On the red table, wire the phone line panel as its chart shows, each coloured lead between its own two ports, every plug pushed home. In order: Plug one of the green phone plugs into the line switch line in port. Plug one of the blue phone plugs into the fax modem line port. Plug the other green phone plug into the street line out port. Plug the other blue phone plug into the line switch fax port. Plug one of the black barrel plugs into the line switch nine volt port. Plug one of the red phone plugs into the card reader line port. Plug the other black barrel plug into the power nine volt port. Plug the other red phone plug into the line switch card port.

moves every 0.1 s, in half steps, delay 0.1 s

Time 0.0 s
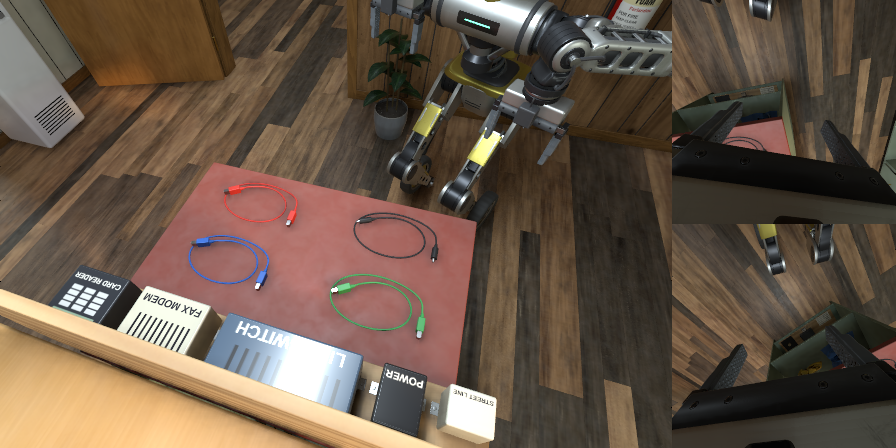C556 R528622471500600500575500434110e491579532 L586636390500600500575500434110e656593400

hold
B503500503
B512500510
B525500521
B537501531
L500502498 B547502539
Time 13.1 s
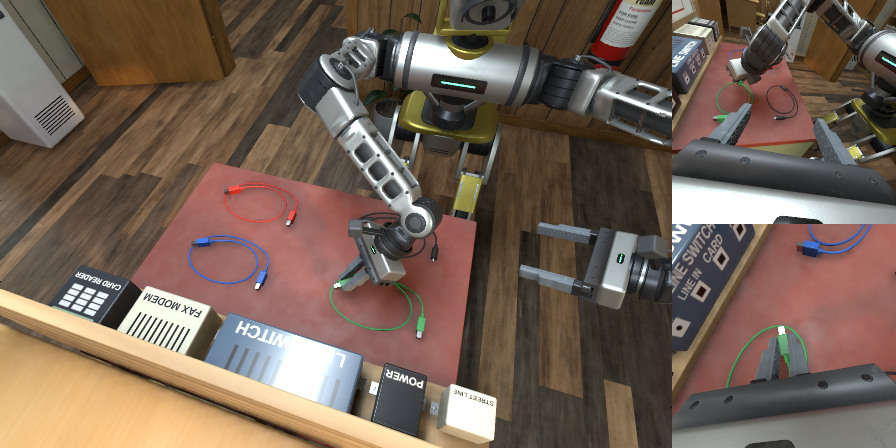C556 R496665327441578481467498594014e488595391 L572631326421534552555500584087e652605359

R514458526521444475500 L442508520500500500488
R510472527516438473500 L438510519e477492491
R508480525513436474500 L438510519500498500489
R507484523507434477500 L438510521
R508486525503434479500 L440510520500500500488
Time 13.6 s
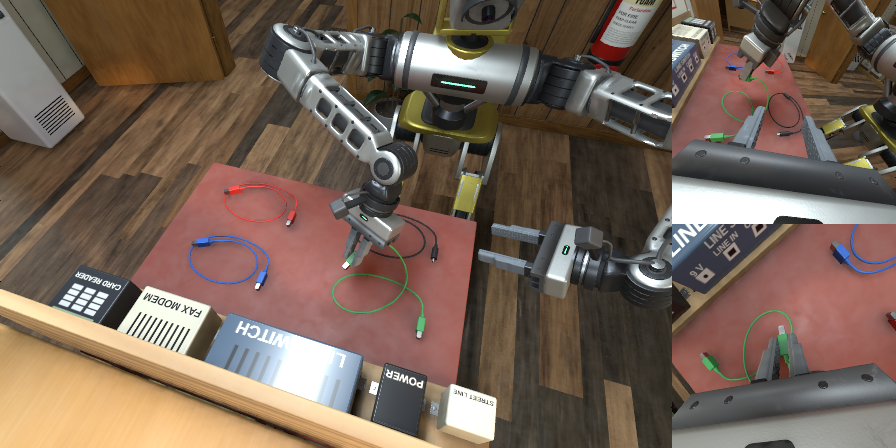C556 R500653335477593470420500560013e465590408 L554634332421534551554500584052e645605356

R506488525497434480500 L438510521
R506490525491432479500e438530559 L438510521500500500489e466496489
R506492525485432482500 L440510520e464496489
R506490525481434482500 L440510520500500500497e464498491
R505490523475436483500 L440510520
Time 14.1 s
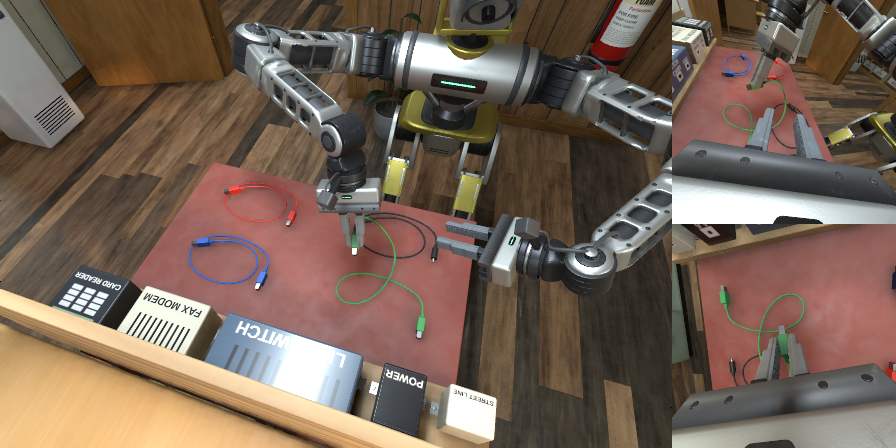C556 R501650342517590460402518499013e448599424 L537637338422534552555500584026e635604353

R503490524469438484500 L438512521
R504490526466440487500 L440510520
R504492526462444487500 L441510522
R502492526456446488500 L441512522
R501490524454450488500 L443514522e457504496
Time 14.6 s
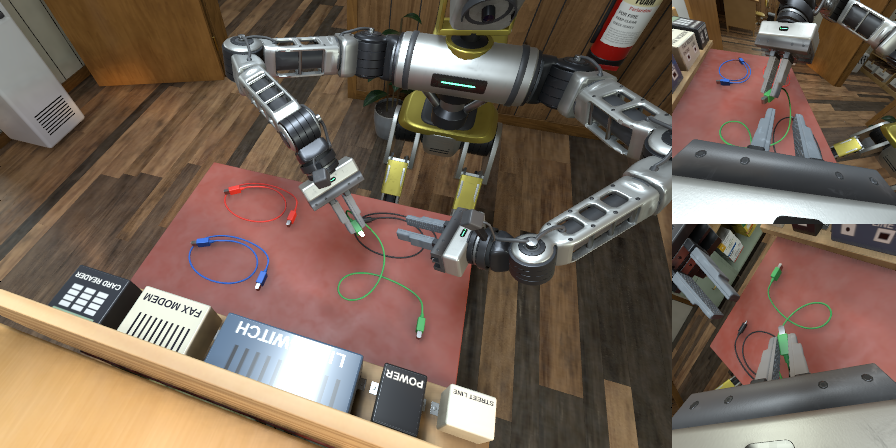C556 R503647349553571454422520441013e439613440 L520640344422534552555500583026e623606350

R501492522458460490500 L452512521e461500497
R500494516465470493500 L464510517
R499496510475480495500 L477508511
R499498506483490496500 L487506508
R501498504492496499500 L494502503
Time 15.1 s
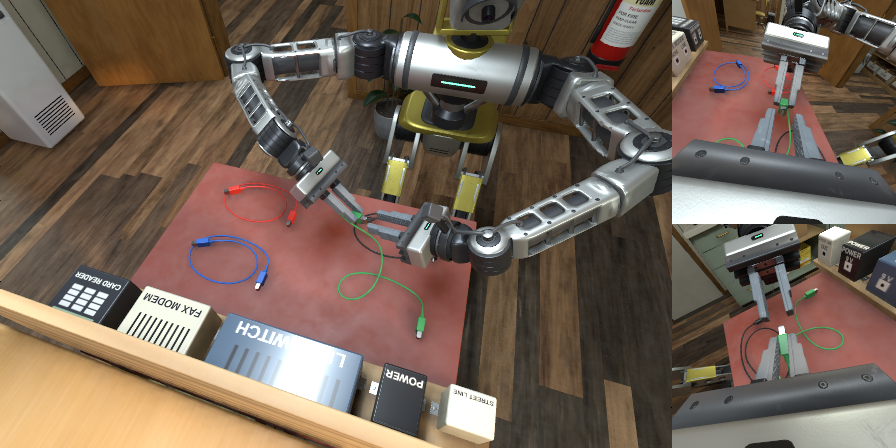C556 R502646354572551452444501417013e437621448 L509643349422534552555500584026e616607350

R502498502498498500500
hold
hold
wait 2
R500502500
R500502502
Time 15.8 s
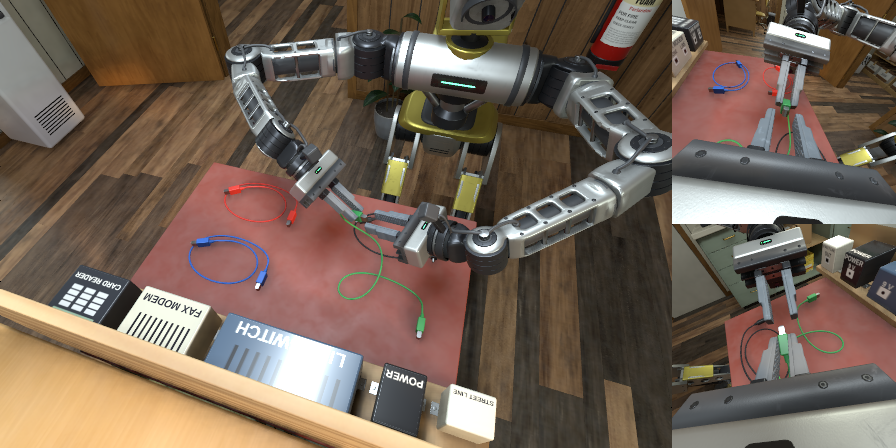C556 R503645354572550452445500417013e437621448 L509643349422534552555500584026e616607350

hold
hold
hold
L489506508
L480510515
L480510515
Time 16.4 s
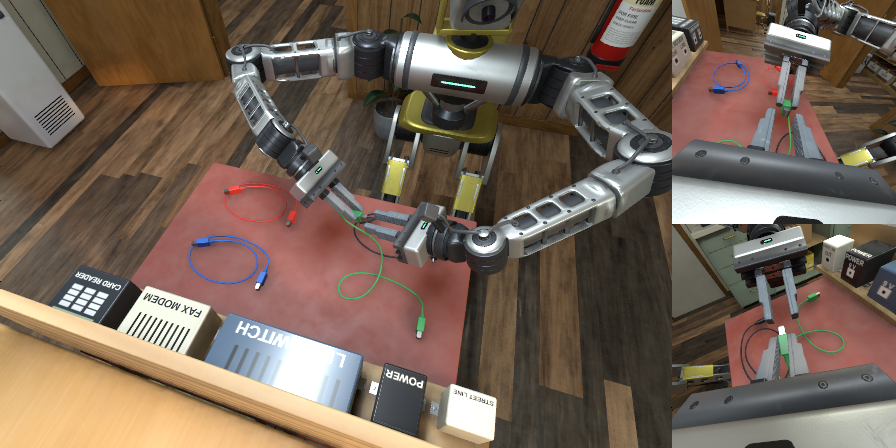C556 R503646354572550452445500417013e437621448 L507644350422534552555500584026e614608350

L487506510500500500474
hold
hold
hold
R502500500500498500517
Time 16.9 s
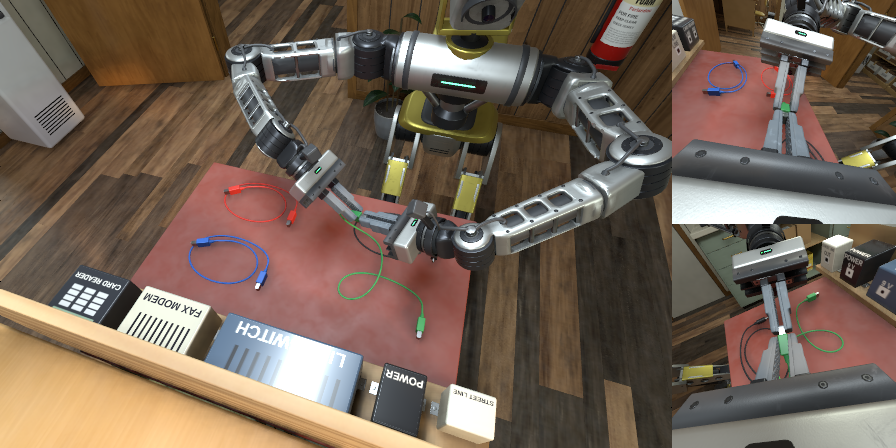C556 R502646354572550452445500417013e437621448 L505645352422534552555500583007e613608350

hold
hold
hold
L500500502506498497500
R500500500497500496500 L500500502533486479500
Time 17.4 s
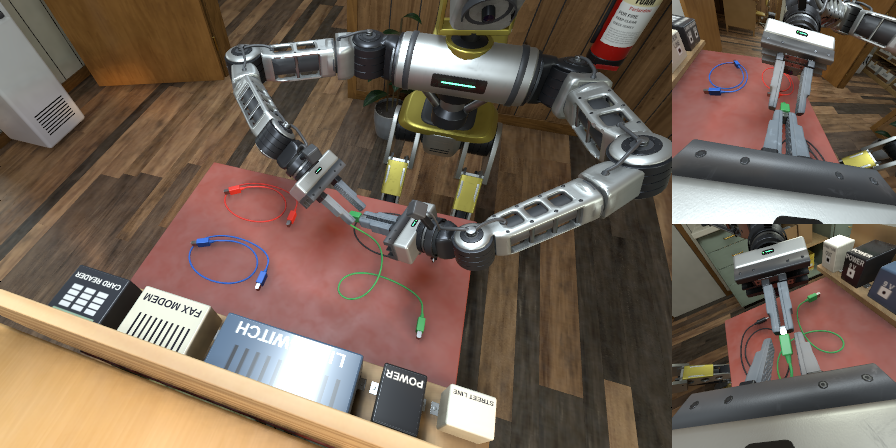C556 R503646354573550452445500416030e437621448 L505645352422534552554498584007e613608350

R500502500495500493500 L500500500561472459500
R500504500495500491500 L500500500574468451500e487468508
R500502500495500491500 L500500500578466451500
R500502500495502491500 L500500498578466451500
R500502500495500491500 L500500500576466451500e483470508
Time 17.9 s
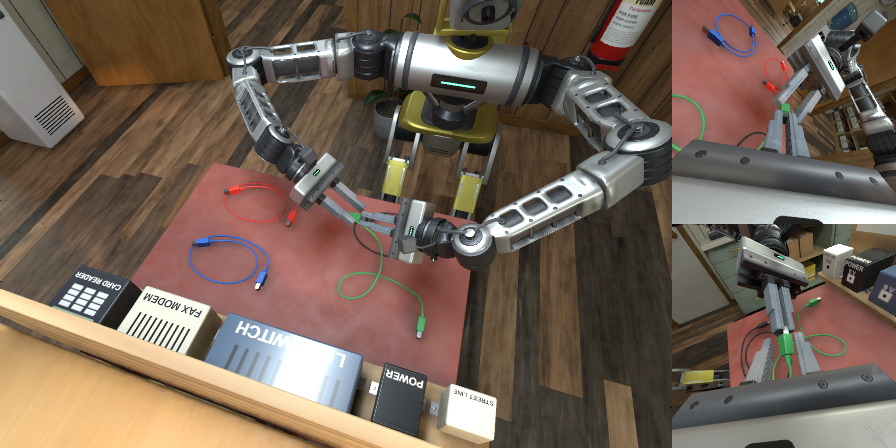C556 R503646354576541450445500417030e437624450 L505645352421534552513427567007e610602352

R500504500495500491500 L500500500576466449500
R500502498495500493500 L500498500572468452500e493486505
R502502500495500495500 L500500500550478469500
R502500500497500496470 L500500500524490485500
L500500500509496495500
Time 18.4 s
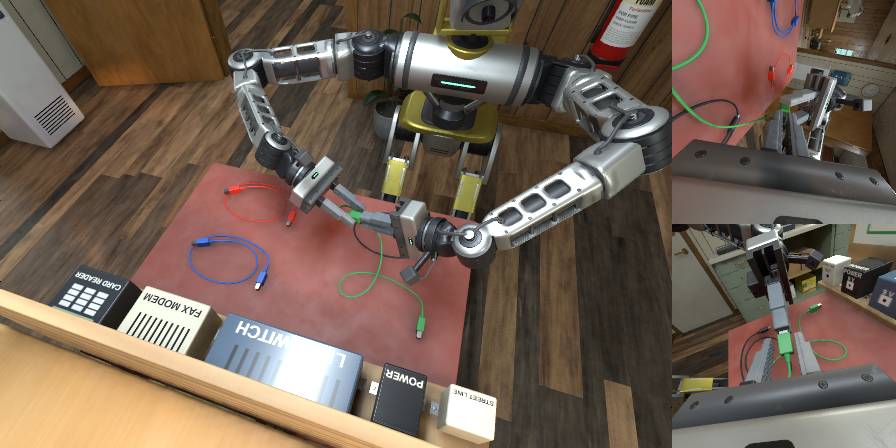C556 R503647354578535448445500417027e437625451 L505645352421534551473406521007e608598353

hold
hold
L500500498500500500517
hold
hold
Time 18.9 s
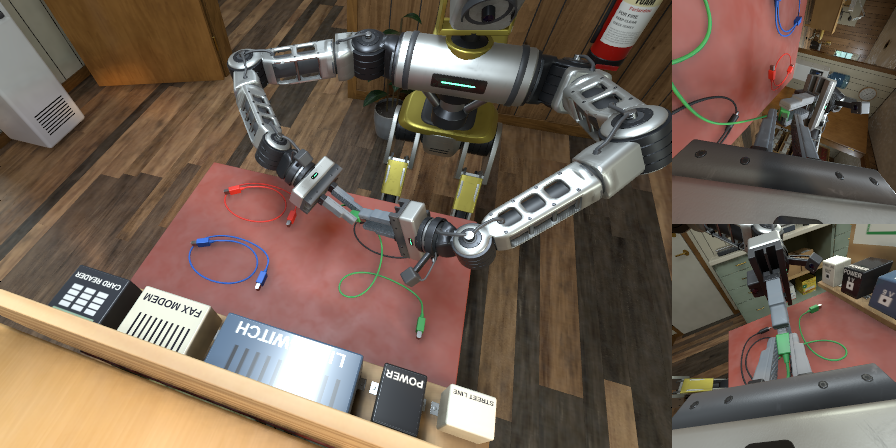C556 R503647354579534448445500416017e437626451 L505645352421534552472406519024e608598353

hold
R498502500 L502500500
R486506504502502502500 L511494494498500500500
R476512501507508505500 L524488486494502503500e528504496
R471516480519520509500 L539482478480506513500e546508494
R472518458530534514500 L551480475465512523503
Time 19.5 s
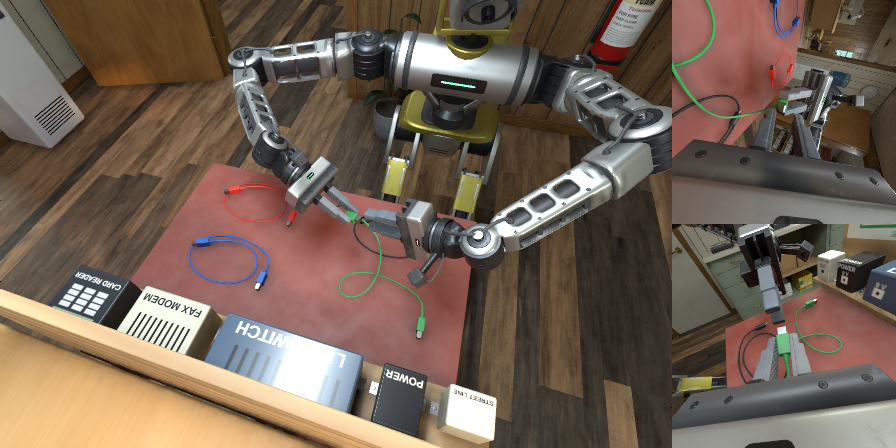C556 R499649354575539446441502419017e437625452 L509643350421534551474406523024e611598353

R474516441533544518500 L551480477454516529500
R476514433533550518500e512440440 L544480482448516530500
R478512428527556516500 L539484487448516530500
R478510426520558515500 L537484489450516529500
R480512426516560512500 L535486489448516530500e541506504
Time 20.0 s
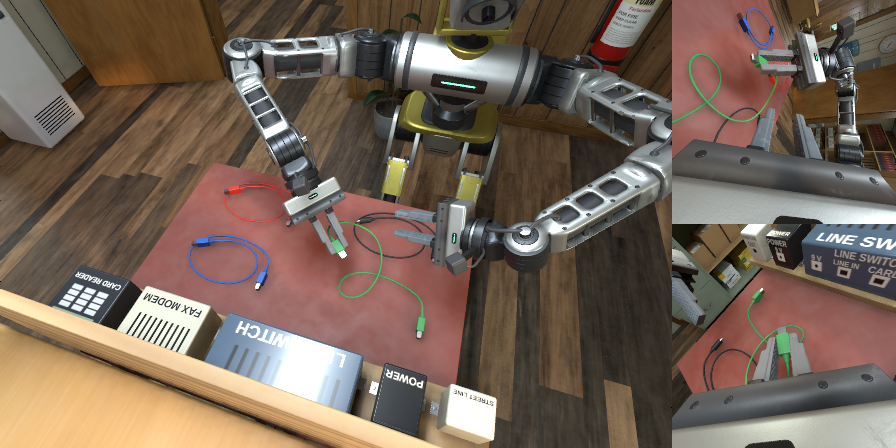C556 R492653334536566434409510460017e441610435 L523637344418535546508427568027e629600353

R479512422510562513500 L533486489448518530500
R478512418502564512500 L533486491445518528500
R477516410493568511500 L535486489441518528500
R478522412489562510500 L531486490443516528500
R484530426489544506500e556520425 L525490492455514524500
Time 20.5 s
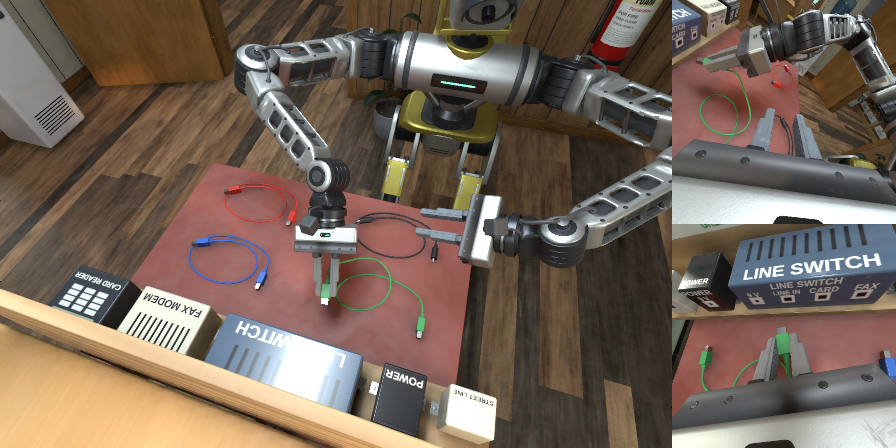C556 R486657314491568428401501513017e452604416 L531634342416535541533473590027e638602354

R489532447492526503500e543520448 L520492497466512517500
R492528469496512503500 L512494498477508511500
R496520484 L506496497487504506500
L502500500
R500502500
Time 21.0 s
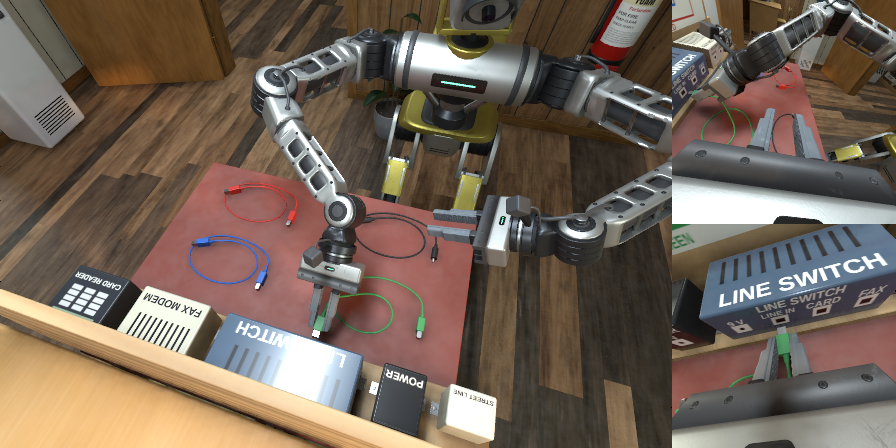C556 R484663303477564427405500530017e461609403 L535632341415535539542500591027e644605355

hold
hold
R497502492
R494502487
R496502484
R496500486
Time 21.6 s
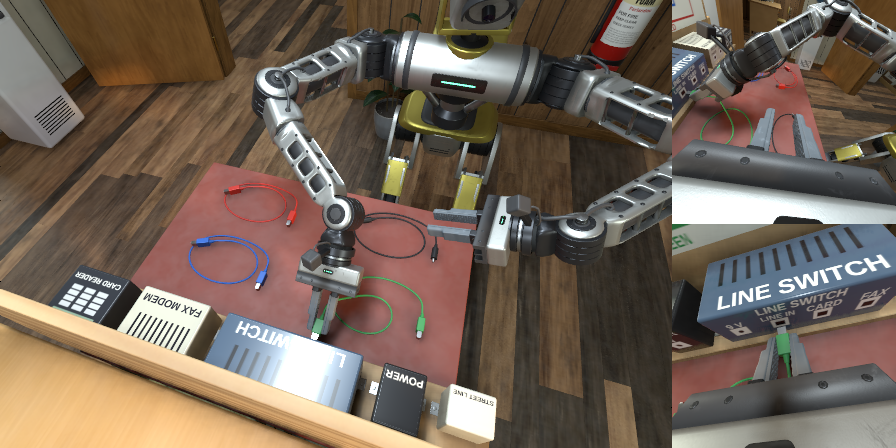C556 R483663301477564427405500530017e462610402 L535632341415534539542500591027e644605355

R496500488
R497500490
hold
hold
R497502496
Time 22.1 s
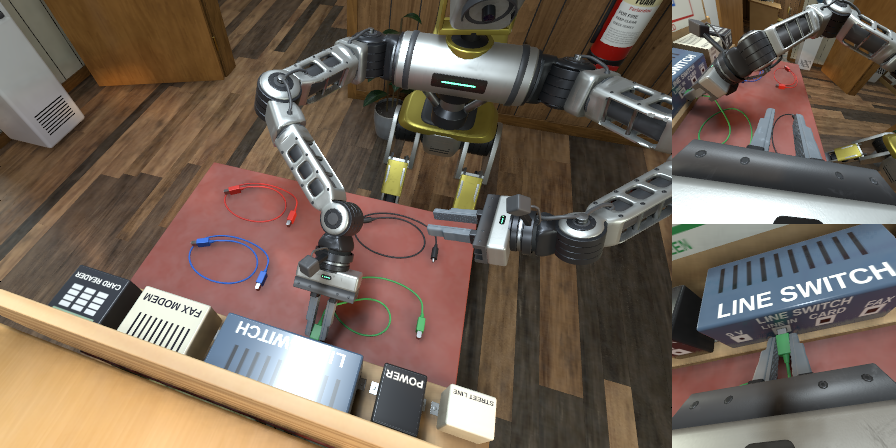C556 R482663299477564427405500530017e463610401 L535632341415534539542500591027e644605355

hold
R497502492
R496502488
R496502488
R494502485
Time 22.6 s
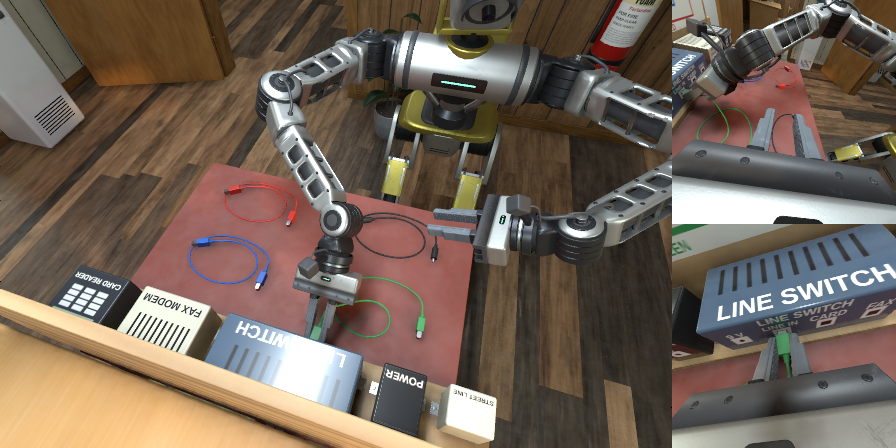C556 R482663298477565427405500530017e464610401 L535632341415535539542500591027e644605355

R494502483
hold
hold
R498502498
R500502502
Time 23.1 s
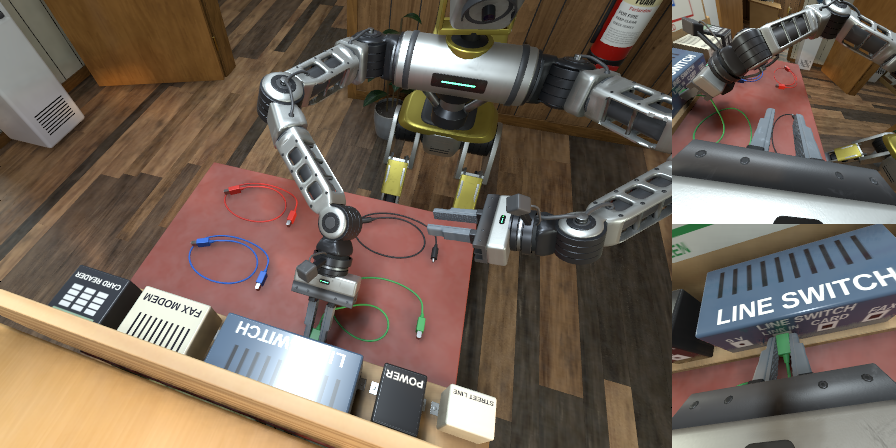C556 R482663297477565427405500530017e464610400 L535632341415534539542500591027e644605355

R501502504
hold
hold
R501502504502500500512
hold
hold
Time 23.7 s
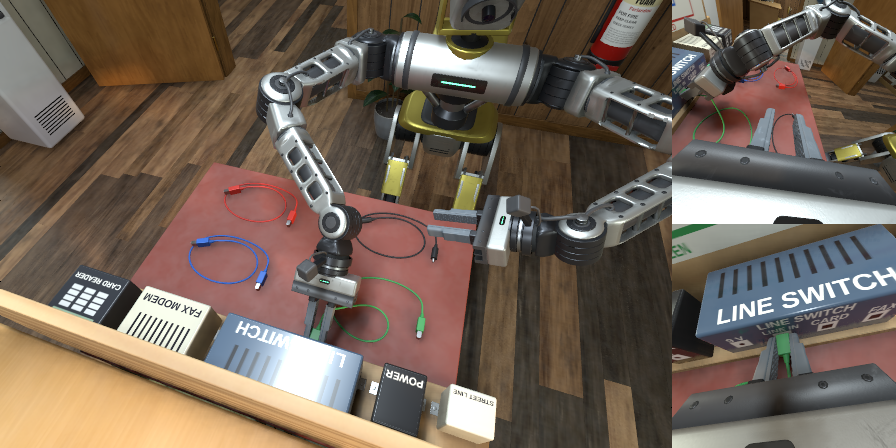C556 R482663297477565427405500530029e464610401 L535632341415534539542500591027e644605355

hold
R500496500
R501484506
R498468516500504498500
R483450537503512495500e481466525
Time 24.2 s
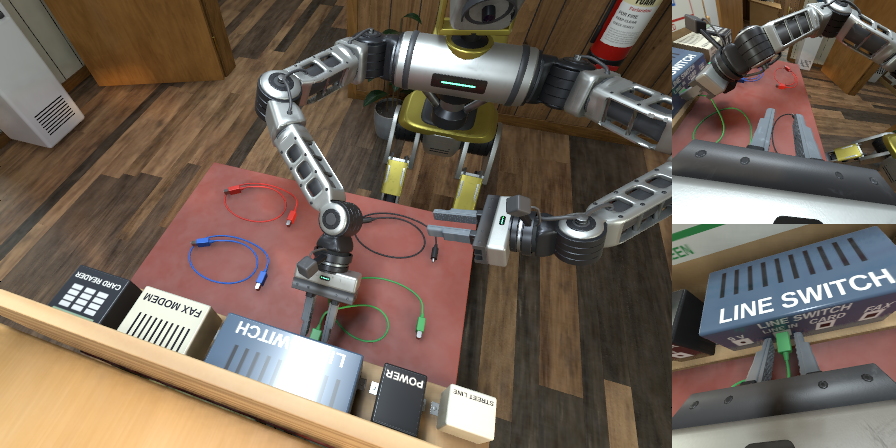C556 R482660299477565428405500531029e463608402 L535632341415534539542500591027e644605355

R462444558507520495500e473456538
R434454574511532494500e466462547
R411472585513544492500e465474549
R399486587511550492500e465486549
R393496588509552495500e470490545
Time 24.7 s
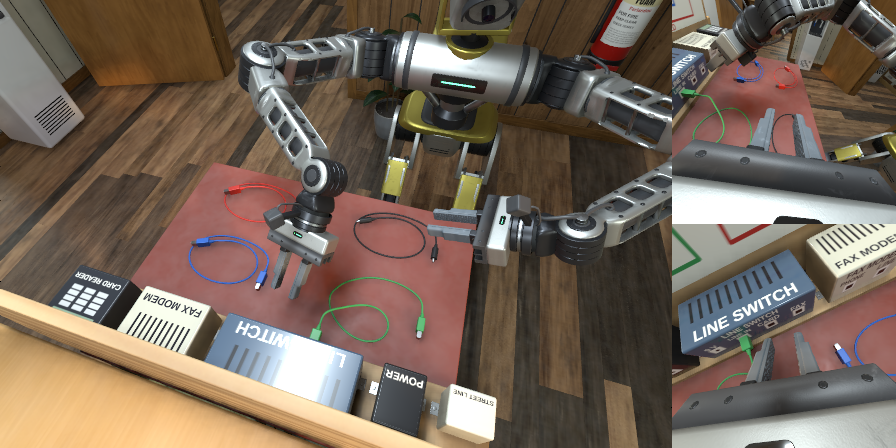C556 R463649319460572444420502560029e454600415 L535632341415534539542500591027e644605355

R391502586508554499500
R393506586506554501500
R393510584503554506500
R393514584499554510500
R392522582496552513500
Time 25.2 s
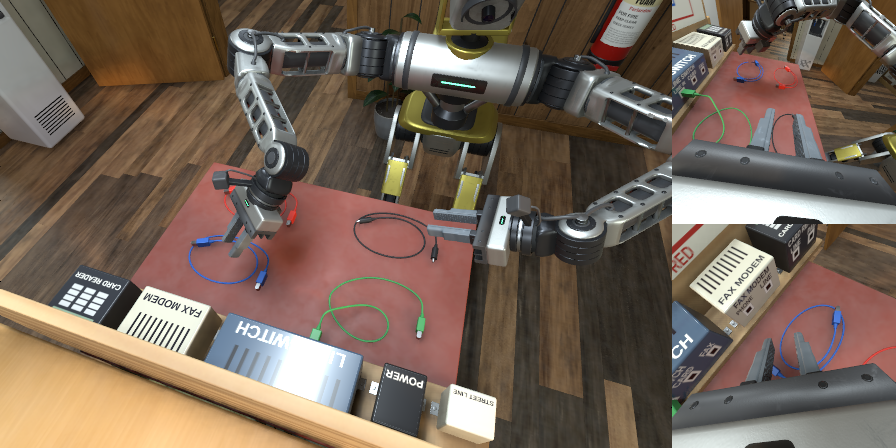C556 R436650341439573470455499589029e448600424 L535632341415534539542500591027e644605355

R400528577496548513500e484514527
R422536559496538513500
R449540539495526511500
R475538522
R493526507500504502500
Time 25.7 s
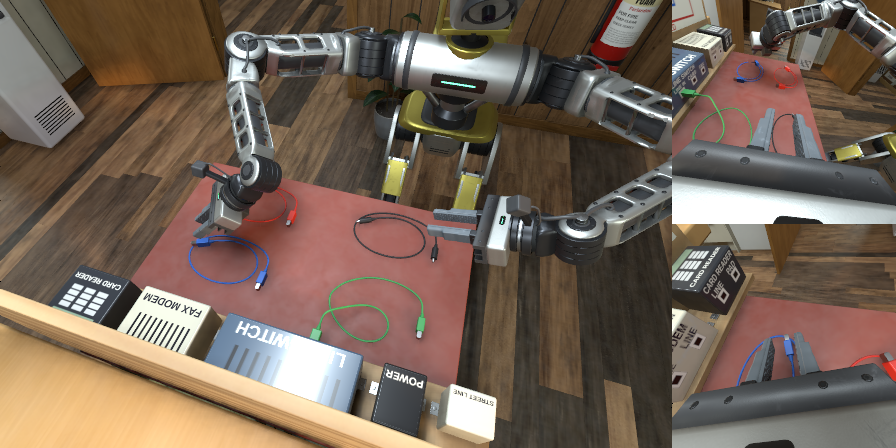C556 R415660357424565491488500599029e443606430 L535632341415535539542500591027e644605355

R500512500
hold
hold
R500502500
R498512498
R494524497
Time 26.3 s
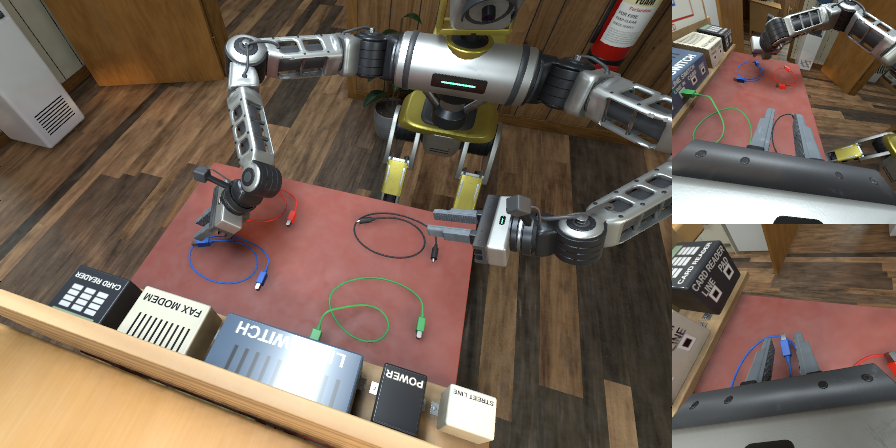C556 R415662357424565492489500599029e443607430 L535632341415534539542500591027e644605355

R494530497
R494532497
R494528497
R496522499
R498512498
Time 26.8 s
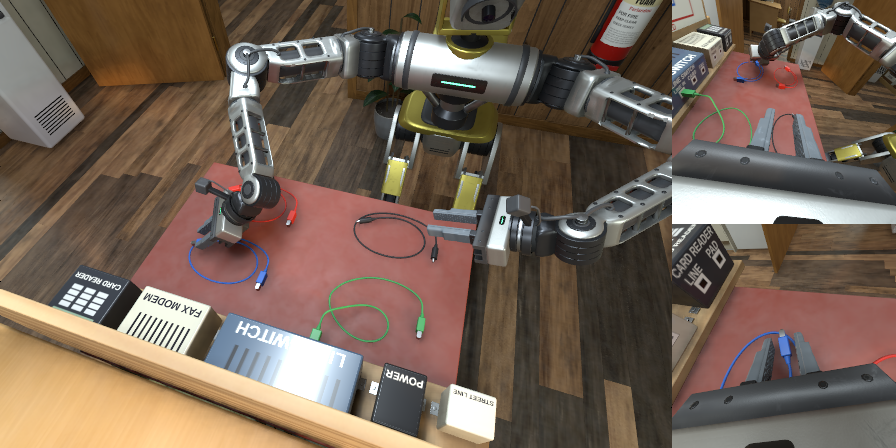C556 R413671356424565492489500599029e444611428 L535632341415535539542500591027e644605355

R498508500500502500500
R500504500
hold
hold
R500500500500500500471
hold
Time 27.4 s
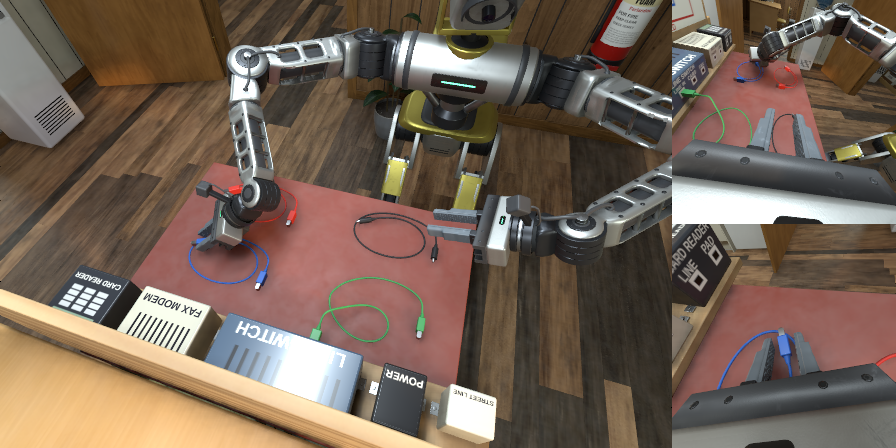C556 R413672356424565493490500599029e444611427 L535632341415534539542500591027e644605355

hold
hold
hold
hold
R504484499 L494500501
R510466501502496498500 L488502504
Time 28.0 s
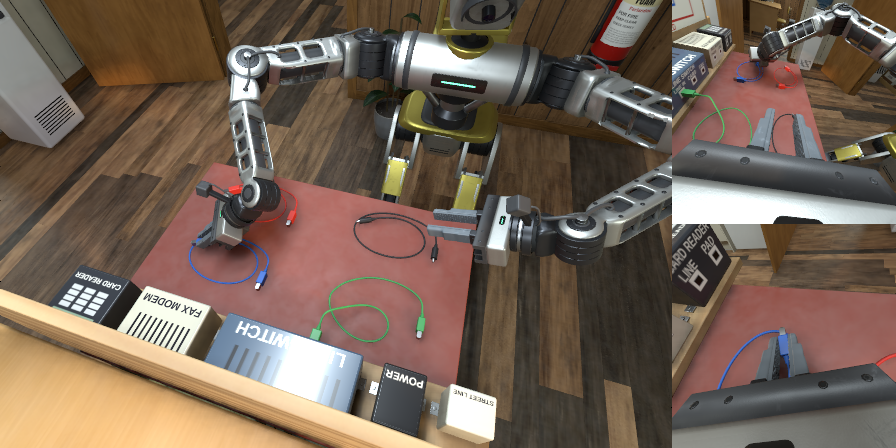C556 R413671356424565493490499599013e444611427 L535632341415534539542500591027e644605355

R527448502509486489500e497468521 L479504507e485494496
R541436504519474479500 L471506510e477494493
R553446505526460470500 L465506511
R559464504529448462500 L461508511
R559476504527440460500 L460508514
